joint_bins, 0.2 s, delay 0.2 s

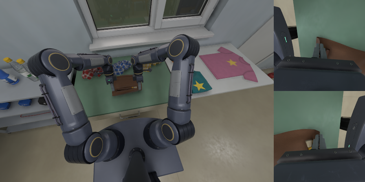R joints -7 50 8 89 -18 75 -61, 414 -102 805, -46 0 -89, -89 0 46, 2. L joints -9 51 5 84 -16 78 -65, 433 106 815, -46 0 -89, 89 0 -46, 2. Torso joints 435. Base. Head -10 60. Camera 39 -12 1432, 49 -9 -87, -18 -98 0

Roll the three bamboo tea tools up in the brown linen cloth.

129 134 128 119 130 137 126 7 130 134 128 118 130 137 125 7 128 128 128 128 128 128
